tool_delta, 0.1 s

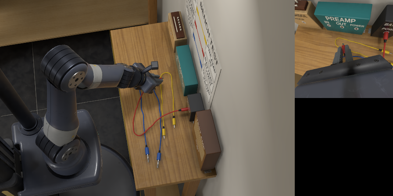R 7 1465 731, 54 78 32, 57 -6 -82, 11. Camera 1538, -2 91 41, 100 2 0

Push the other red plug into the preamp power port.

R503513505488505514489
